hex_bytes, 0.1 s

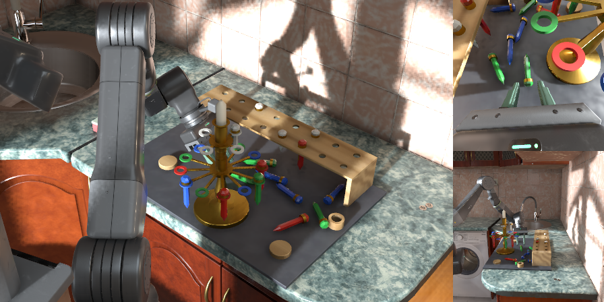R -8 953 1222, 51 80 -32, -53 0 -85, 38. Base. Camera 996, 0 60 80, 100 0 0

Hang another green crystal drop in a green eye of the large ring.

805805854800800800A7D800800800
